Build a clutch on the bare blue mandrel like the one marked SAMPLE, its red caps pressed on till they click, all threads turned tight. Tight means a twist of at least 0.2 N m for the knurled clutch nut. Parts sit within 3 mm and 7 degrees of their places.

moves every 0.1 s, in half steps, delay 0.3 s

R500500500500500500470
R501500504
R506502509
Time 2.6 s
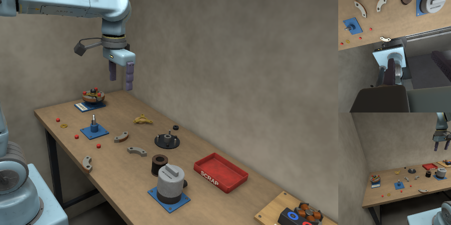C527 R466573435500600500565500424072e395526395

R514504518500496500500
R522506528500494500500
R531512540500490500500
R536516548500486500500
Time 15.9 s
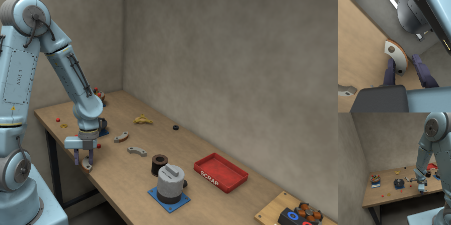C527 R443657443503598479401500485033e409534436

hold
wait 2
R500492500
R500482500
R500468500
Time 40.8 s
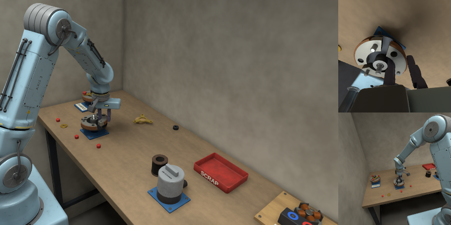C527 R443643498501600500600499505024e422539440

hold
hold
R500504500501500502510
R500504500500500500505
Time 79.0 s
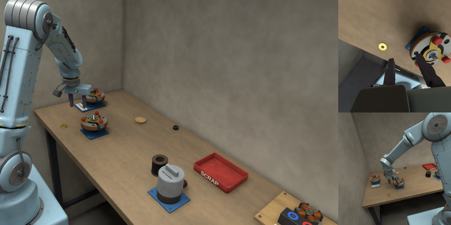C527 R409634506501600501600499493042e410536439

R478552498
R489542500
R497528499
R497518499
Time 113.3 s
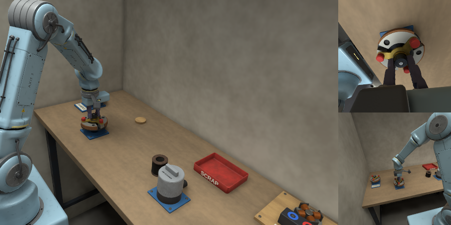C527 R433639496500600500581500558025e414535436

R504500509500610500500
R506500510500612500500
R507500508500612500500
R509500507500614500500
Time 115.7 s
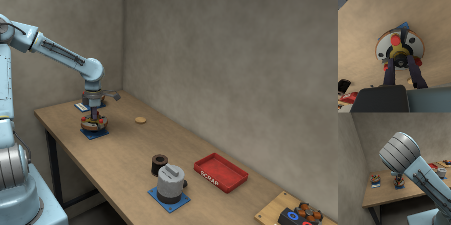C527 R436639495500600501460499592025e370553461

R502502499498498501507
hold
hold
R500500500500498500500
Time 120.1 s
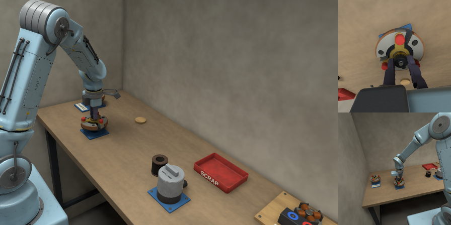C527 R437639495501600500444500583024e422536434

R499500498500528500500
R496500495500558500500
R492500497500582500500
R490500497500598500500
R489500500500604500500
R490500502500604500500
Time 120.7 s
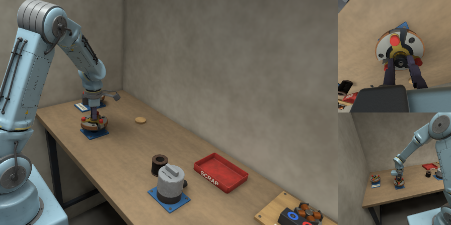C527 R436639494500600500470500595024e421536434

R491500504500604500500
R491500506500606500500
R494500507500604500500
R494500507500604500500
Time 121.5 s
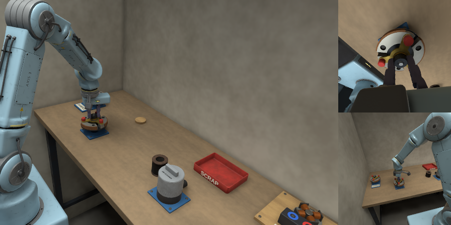C527 R432639497500600501595500530024e412535437

R506500509500610500500
R507500508500610500500
R509500507500610500500
R510500505500610500500
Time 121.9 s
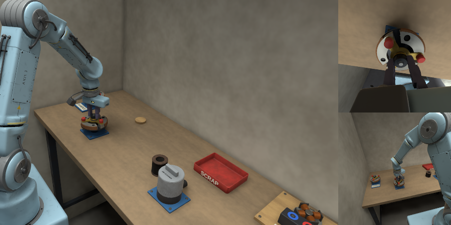C527 R432639499500600500587500451024e406536441

R512500502500608500500
R513500499500610500500
R512500497500608500500
R511500496500608500500
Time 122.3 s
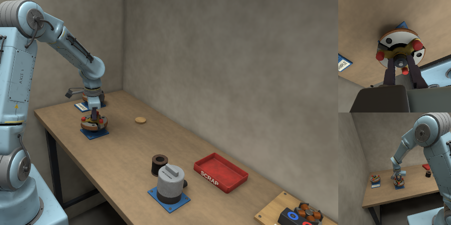C527 R434639500500600501522500402024e402538445

R510500492500608500500e466512518
R507500491500610500500
R503500490500596500500
R498500490500578500500
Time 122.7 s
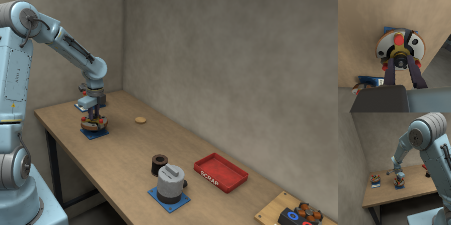C527 R437639500500600501442501418024e397539448

R496500491498568501500
R496500491498562501500
R495502493500562500500
R493502494500562500500
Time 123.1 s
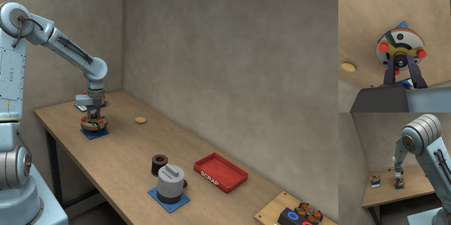C527 R438639498501600501404501472025e390541451

R493502494498562501500
R493502494499562503500
R491502495500560500500
R491502495500564500500
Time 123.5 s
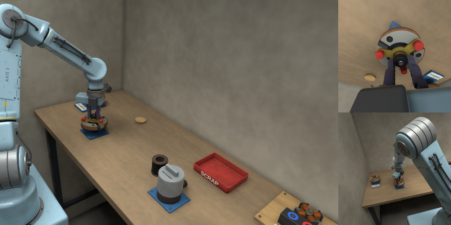C527 R438639497501600500402501519025e385544453

R490502497500562500500
R490502497501560502500
R490502497501562502500
R491502499498562501500
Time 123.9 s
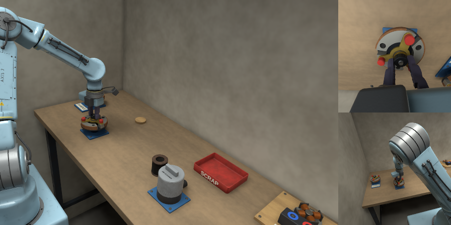C527 R438639496501600500421501561025e378547457

R492502501498546501500e466532524
R493502503500520500500
hold
hold
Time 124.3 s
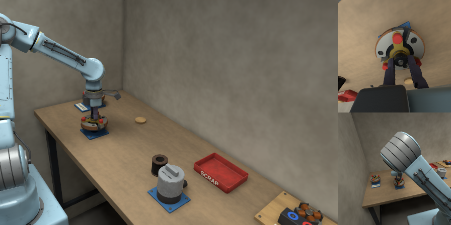C527 R437639495501600500455501590025e372552460

R495504504501500502510
R495504504501500502507
hold
hold
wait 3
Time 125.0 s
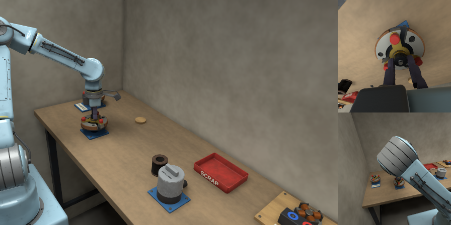C527 R437639495501600500460500592025e369554462

hold
R495502504
R496498501e496502501
R497494499e493504503
R497490499e490504502
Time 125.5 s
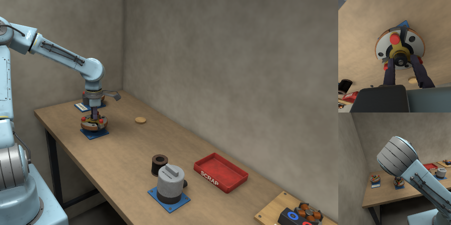C527 R437639495501600500461500592032e369554462

R499484498e491502499
R500472500
R500460500500498500540
R499446498e488494485
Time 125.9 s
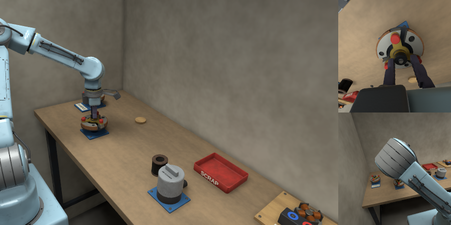C527 R436637494501600500460500592032e368555463

R498438494e484494482
R494434490e491482471
R495436483e491482471
R494444479e485490478
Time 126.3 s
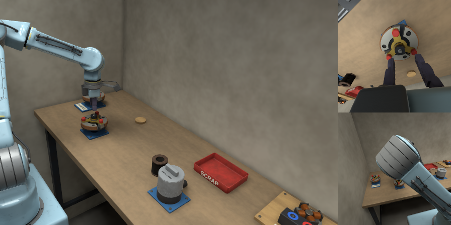C527 R436627494501600501460500592046e366553460

R490454476e486488475
R489464472
R489474472
R490484476
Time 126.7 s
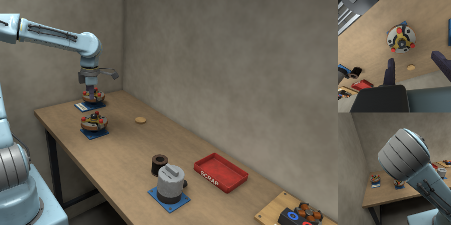C527 R435614490501600501460500591072e363550454

R493492481
R494496485
R496498491
hold
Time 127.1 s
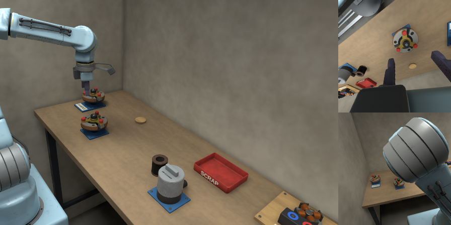C527 R432609484500600501460500592072e360547447

hold
R500500500
hold
hold
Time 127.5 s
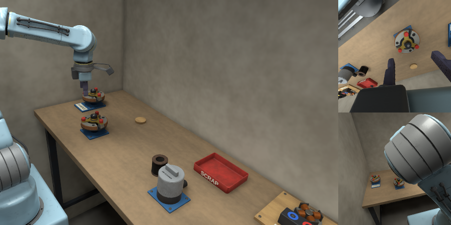C527 R432608483500600500460500592072e359546446

hold
hold
hold
hold
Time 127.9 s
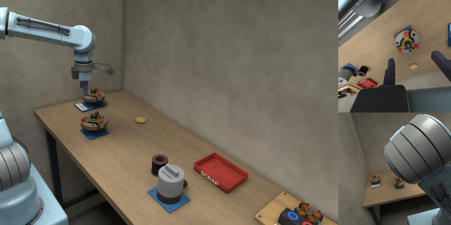C527 R432608483500600500460500592072e359546446

hold
hold
hold
hold
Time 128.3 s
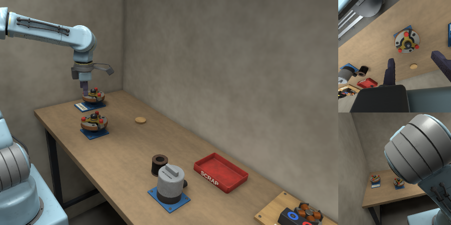C527 R432608483500600500460500592072e359546446

done
